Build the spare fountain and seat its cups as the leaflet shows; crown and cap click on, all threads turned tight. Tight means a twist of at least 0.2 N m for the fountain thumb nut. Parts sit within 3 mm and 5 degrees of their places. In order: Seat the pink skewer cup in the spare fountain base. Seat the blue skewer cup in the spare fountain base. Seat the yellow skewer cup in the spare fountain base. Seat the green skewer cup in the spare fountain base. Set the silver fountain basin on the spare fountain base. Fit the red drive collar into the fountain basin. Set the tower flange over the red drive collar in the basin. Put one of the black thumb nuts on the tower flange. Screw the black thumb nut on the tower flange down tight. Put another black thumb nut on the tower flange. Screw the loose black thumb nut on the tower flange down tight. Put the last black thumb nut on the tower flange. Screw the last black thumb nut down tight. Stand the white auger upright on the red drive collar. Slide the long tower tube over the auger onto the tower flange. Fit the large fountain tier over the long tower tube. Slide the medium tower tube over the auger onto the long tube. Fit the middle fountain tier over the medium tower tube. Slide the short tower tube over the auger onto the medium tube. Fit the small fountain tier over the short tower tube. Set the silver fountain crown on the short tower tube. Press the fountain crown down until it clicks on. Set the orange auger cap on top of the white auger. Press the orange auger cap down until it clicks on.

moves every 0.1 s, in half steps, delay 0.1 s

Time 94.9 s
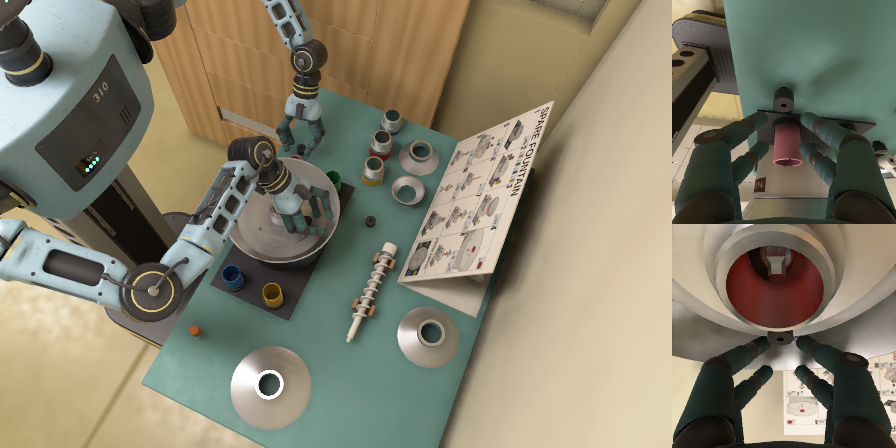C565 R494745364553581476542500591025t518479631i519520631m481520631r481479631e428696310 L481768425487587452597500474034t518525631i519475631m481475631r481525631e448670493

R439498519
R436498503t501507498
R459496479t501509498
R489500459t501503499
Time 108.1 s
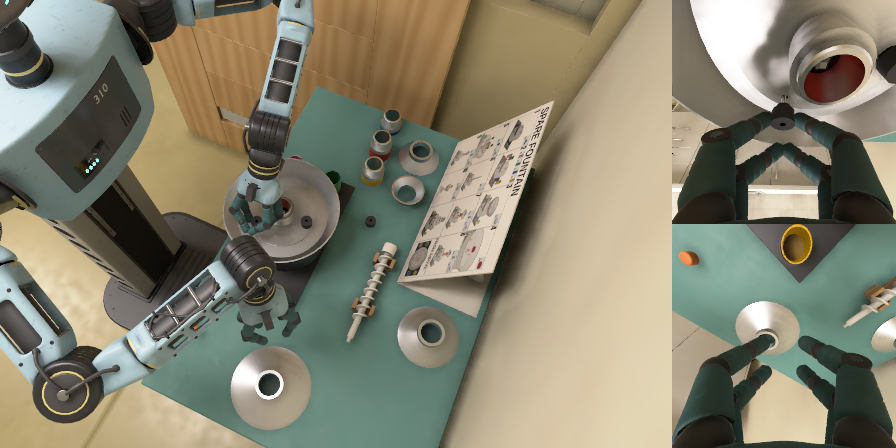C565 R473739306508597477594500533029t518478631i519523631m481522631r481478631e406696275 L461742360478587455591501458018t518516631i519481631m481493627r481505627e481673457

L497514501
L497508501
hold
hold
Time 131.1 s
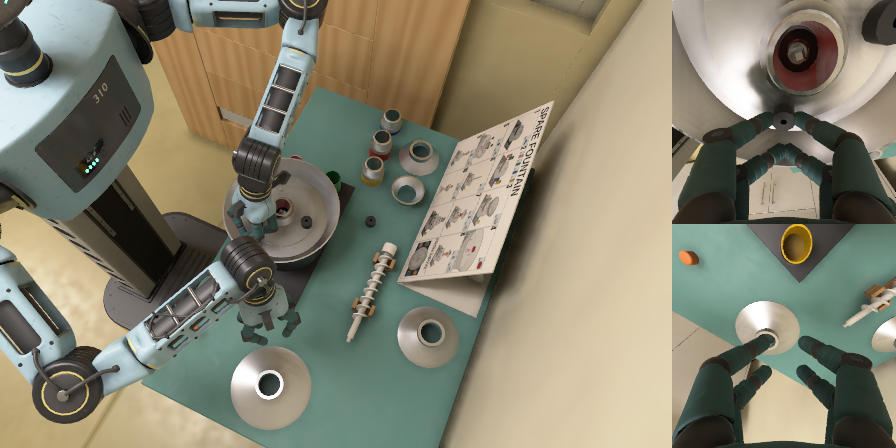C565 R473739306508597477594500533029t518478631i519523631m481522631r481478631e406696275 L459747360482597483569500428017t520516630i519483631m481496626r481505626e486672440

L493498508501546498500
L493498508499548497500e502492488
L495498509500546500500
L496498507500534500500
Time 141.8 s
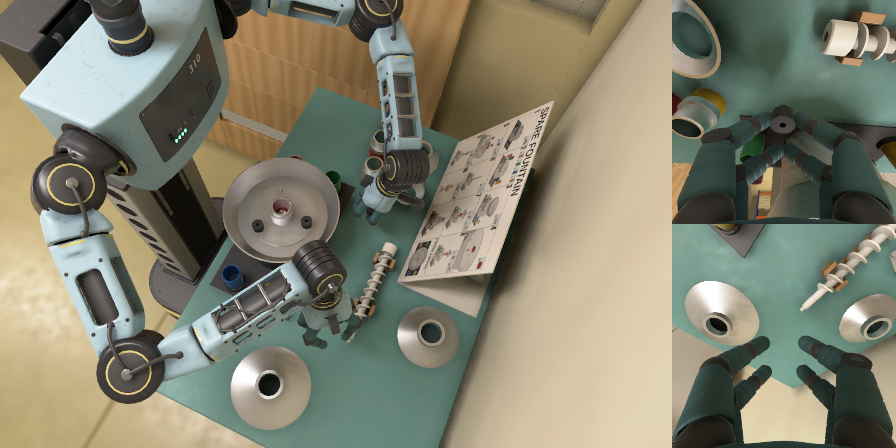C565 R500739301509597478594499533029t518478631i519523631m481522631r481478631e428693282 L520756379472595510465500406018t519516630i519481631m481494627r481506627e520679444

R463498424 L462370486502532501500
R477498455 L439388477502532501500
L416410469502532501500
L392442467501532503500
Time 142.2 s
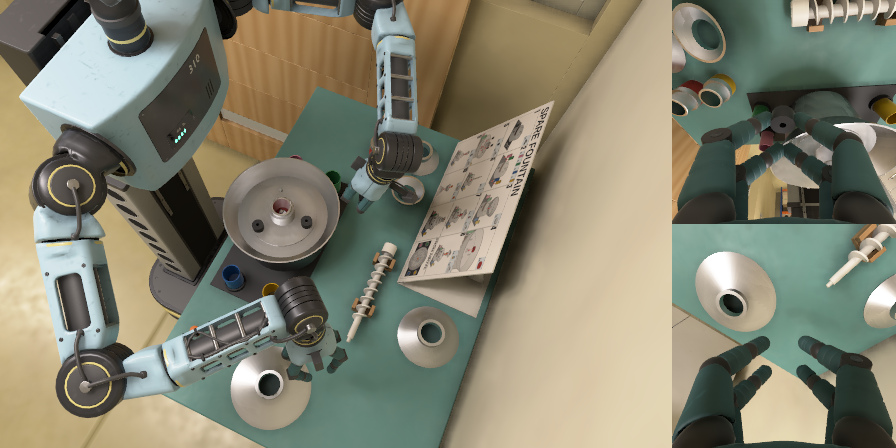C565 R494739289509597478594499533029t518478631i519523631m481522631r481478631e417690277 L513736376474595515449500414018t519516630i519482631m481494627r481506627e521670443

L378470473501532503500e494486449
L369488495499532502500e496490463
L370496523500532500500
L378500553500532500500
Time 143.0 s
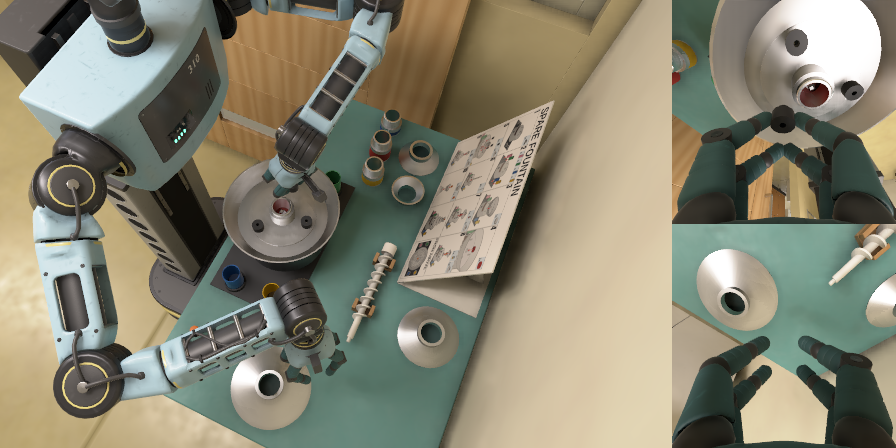C565 R493739288508597477594499533029t518478631i519523631m481522631r481478631e416690276 L476733383482595523422500437018t519516630i519482631m481494627r481506627e521667437

L466556536
L484542516
L494528506
hold
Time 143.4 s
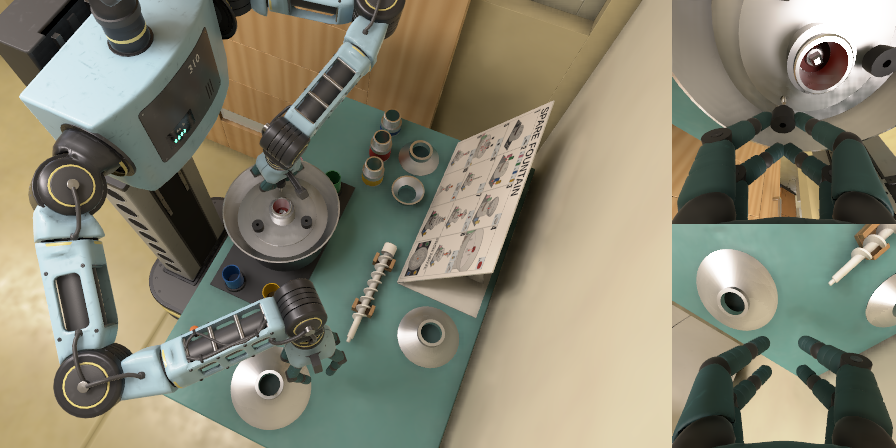C565 R494739288508597477594499533029t518478631i519523631m481522631r481478631e416690276 L470741389482595525418500442018t519516630i519482631m481494627r481506627e521671438

hold
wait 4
R500498504 L500500504
hold
hold
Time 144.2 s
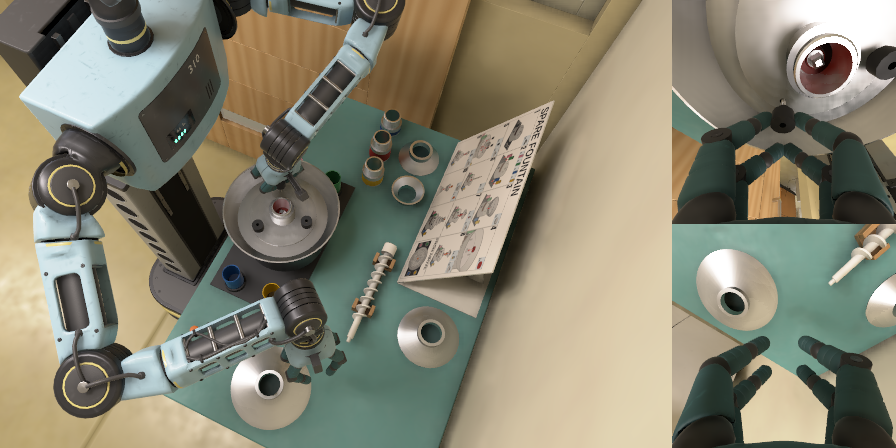C565 R494739288508597477594499533029t518478631i519523631m481522631r481478631e416690276 L470742389482595525418500442018t519516630i519482631m481494627r481506627e521672438

hold
hold
L499504502501500498500
L498510503502500497500
L498516503
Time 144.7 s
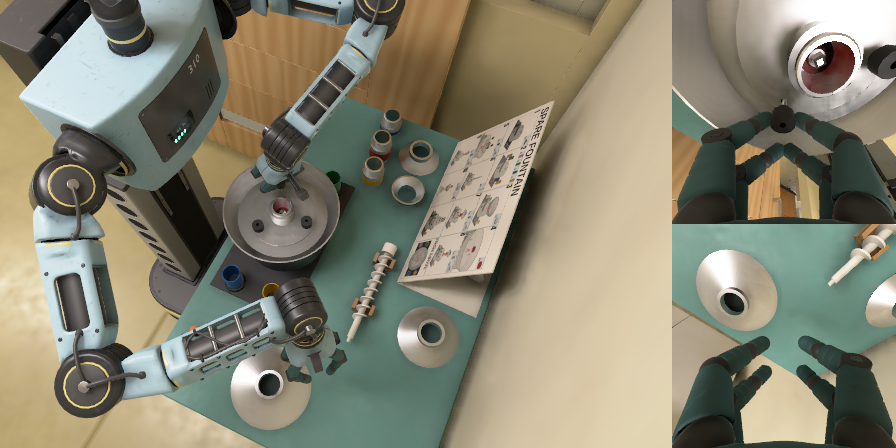C565 R494739288508597477594499533029t518478631i519523631m481522631r481478631e417690277 L470742389482595525418500442018t519516630i519482631m481494627r481506627e521672438

L498518503502500497500
L499518502
L497514501
hold
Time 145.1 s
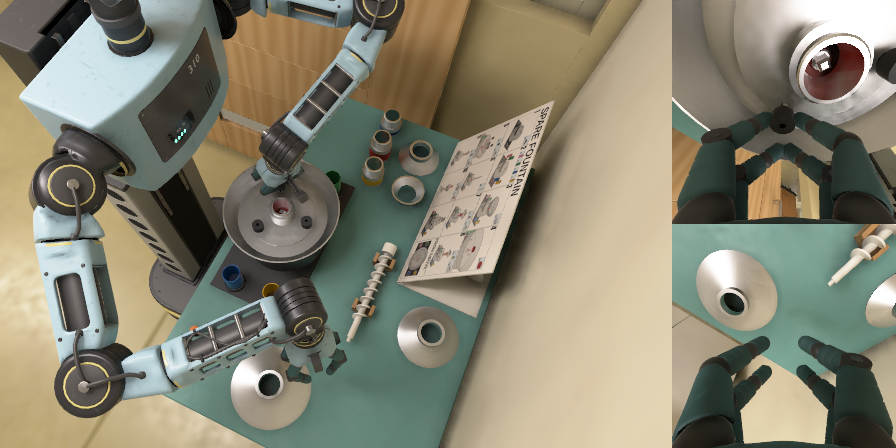C565 R494739288508597477594499533029t518478631i519523631m481522631r481478631e417690277 L470745390484595526418502442018t518516630i519481631m481494627r481506627e520673437

L498512503
hold
hold
hold
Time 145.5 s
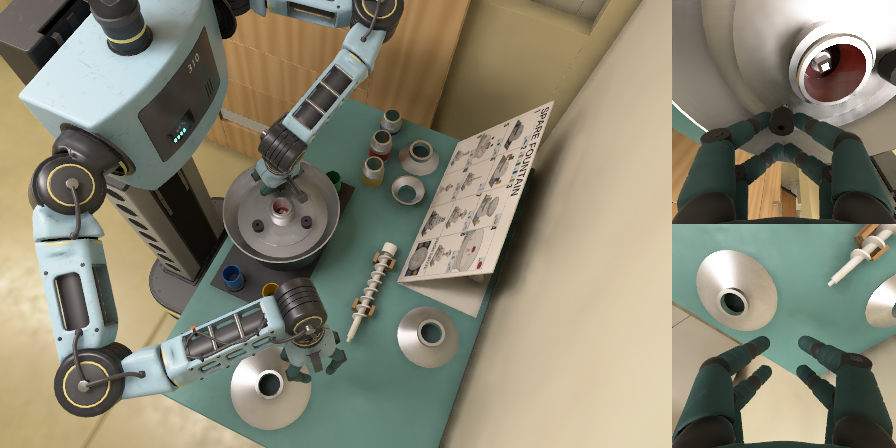C565 R494739289508597477594499533029t518478631i519523631m481522631r481478631e417690277 L470745390484595526419502442018t518515630i519481631m481494627r481506627e520673436

L499498502
L499488502
L499482502
L496480503
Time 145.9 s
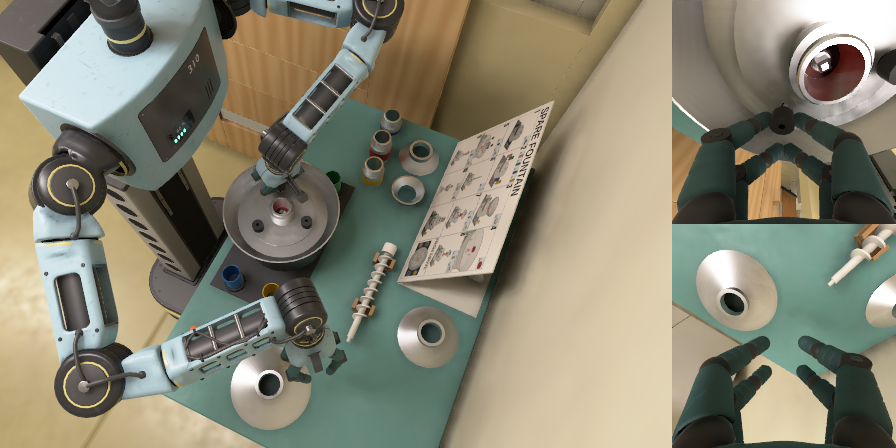C565 R494739289508597477594499533029t518478631i519523631m481522631r481478631e417690277 L471745390484595526418502442018t518516630i519481631m481494627r481506627e520673437

L496482503
hold
L499494502
hold
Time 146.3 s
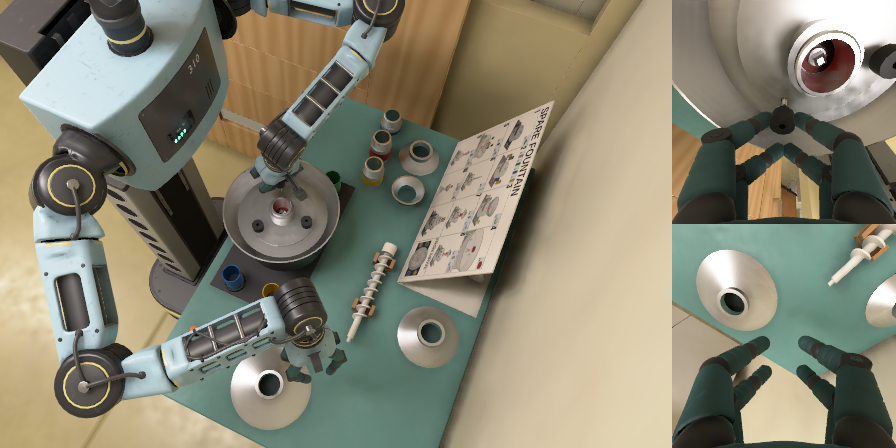C565 R494739288508597477594499533029t518478631i519523631m481522631r481478631e417690276 L470742390484595526418502442018t518516630i519481631m481494627r481506627e521672437

hold
hold
L497504501503500499500
L497510501505500496500
L497518501
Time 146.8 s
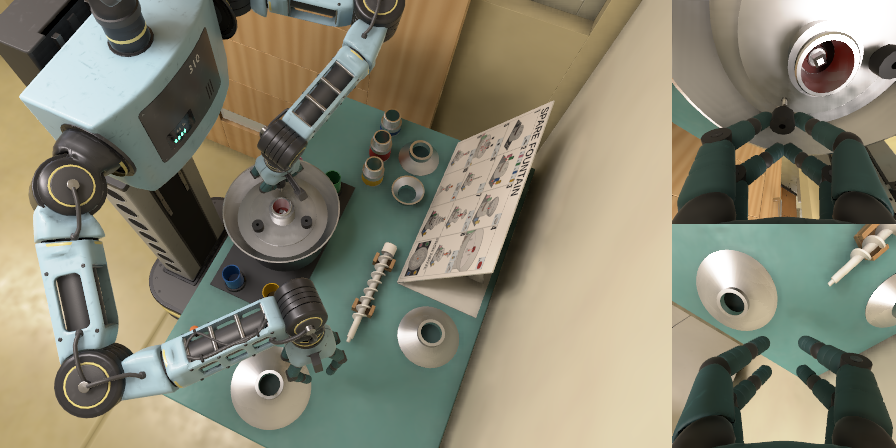C565 R494739288508597477594499533029t518478631i519523631m481522631r481478631e417690277 L470742389484595527418502442018t518516630i519481631m481494627r481506627e521672436

L497522501
L499522502
L499518502
hold
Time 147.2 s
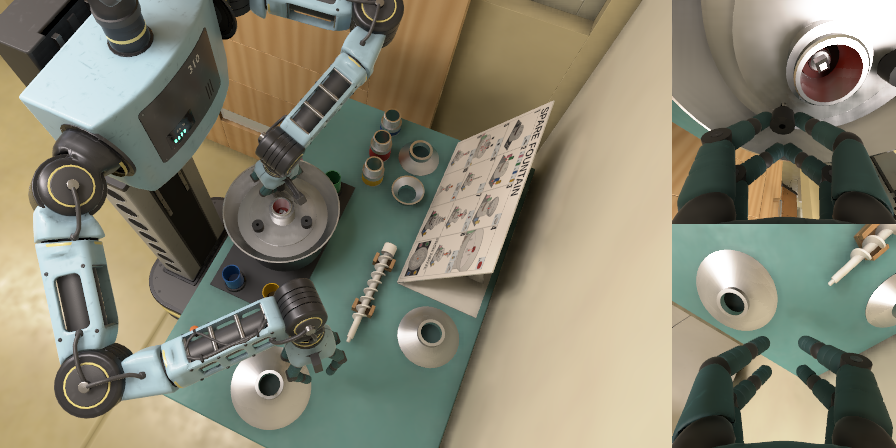C565 R494739288508597477594499533029t518478631i519523631m481522631r481478631e417690276 L470745389486595529418505442018t518516630i519481631m481494627r481506627e520673434

hold
hold
hold
L501500503501516498500
L502500505501532498500t500489496i500519492m500506497r500494497
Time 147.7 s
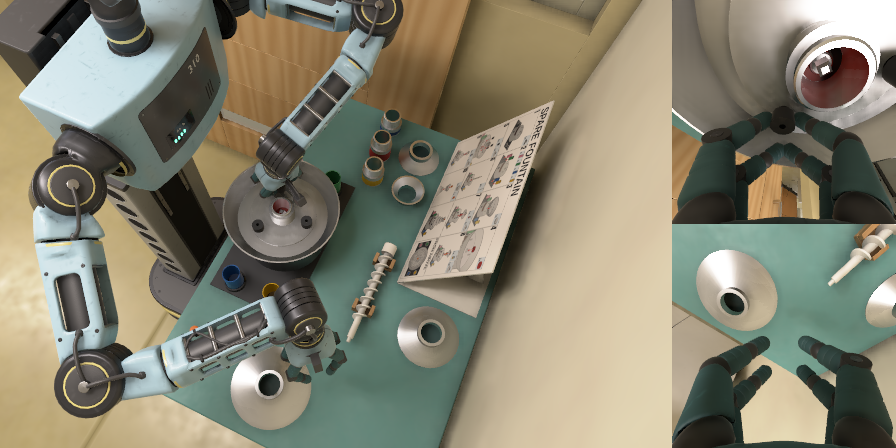C565 R494739288508597477594499533029t518478631i519523631m481522631r481478631e417690277 L470747389486595528418505442018t519516630i519482631m481494627r481506627e520674434

L503500506500544500500r500494498
L504500505500548500500t500489497m500506498
L504500505500548500500i500518493r500495498
L504500505500546500500t500492498i500514495m500504498r500496498
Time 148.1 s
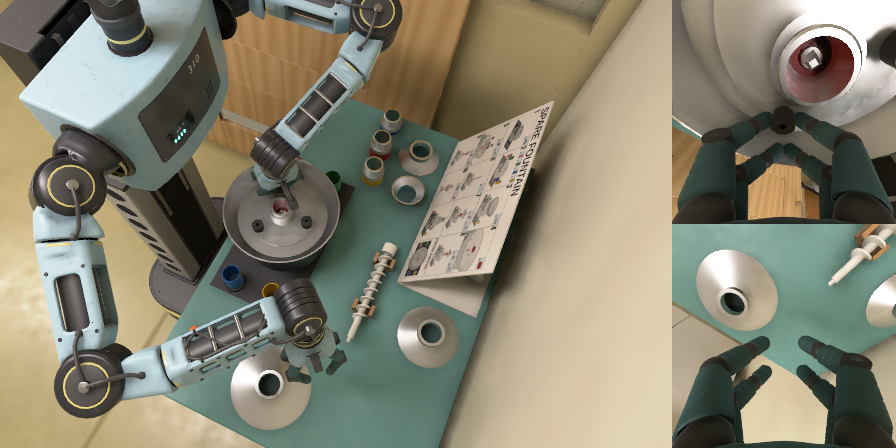C565 R494739288508597477594499533029t518478631i519523631m481522631r481478631e417690276 L471747390492595531408505460019t519516630i519482631m481494627r481506627e519673431

L503500504500534500500t500497499i500505499m500502499r500499499
Lt500501500i500499500m500499500r500501500
Lt500503500i500497500m500497500r500503500
Lt500503500i500497500m500497500r500503500
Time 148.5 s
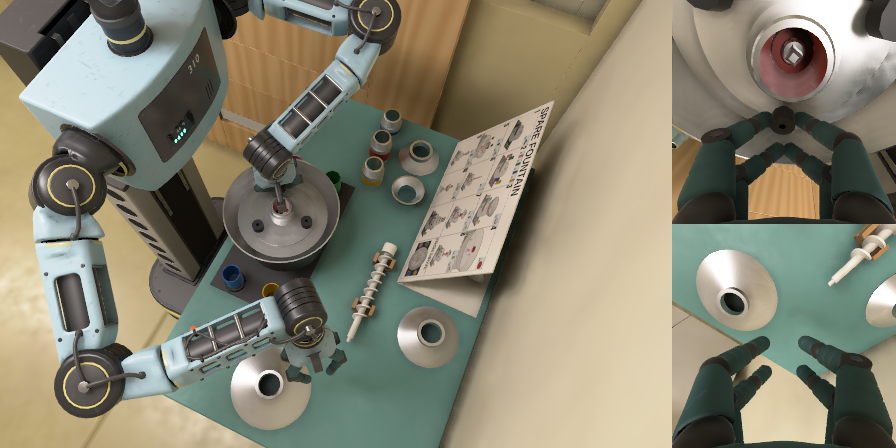C565 R494739288508597477594499533029t518478631i519523631m481522631r481478631e417690277 L471747390499595532402505480021t519517631i519480631m481493628r481507628e519672429

hold
Li500500499m500495501r500505501
Li500501500m500492502r500508502
Lm500491503r500509503
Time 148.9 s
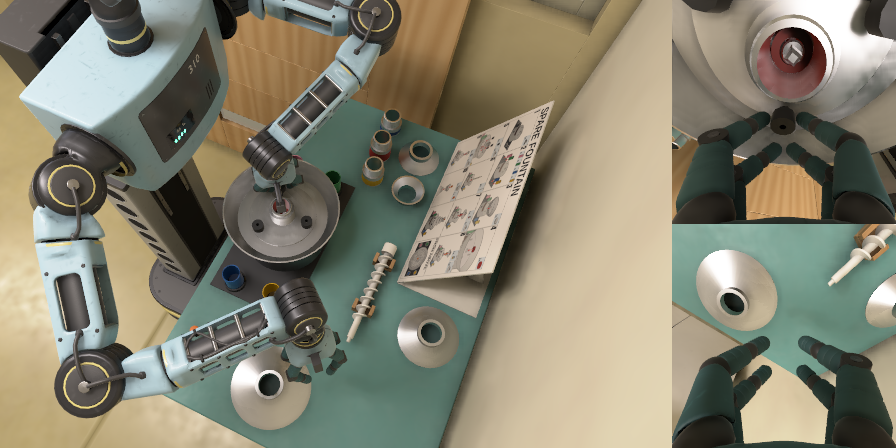C565 R494739288508597477594499533029t518478631i519523631m481522631r481478631e417690276 L472747390499595532402505481026t519520631i519478631m481489628r481511628e519672429

L500496504510504503500t500501500m500492502r500507502
L501494507521508507500m500495502r500505502
L502492508531510510500m500497501r500503501
L502492508535512511500m500498501
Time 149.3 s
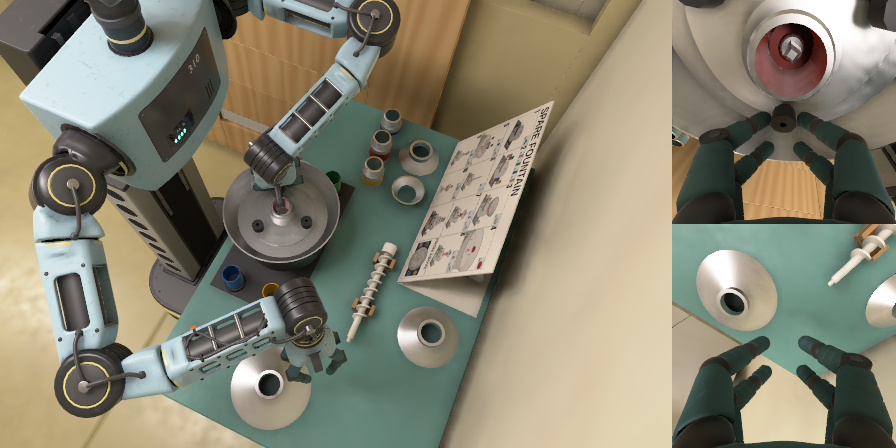C565 R494739289508597477594499533029t518478631i519523631m481522631r481478631e417690277 L472746391498592538401504484026t519521631i519479631m481481630r481519630e518673427

L502492508535512511500
L498494508533512511500r500501500
L484496507523508508500m500499500
L475498500
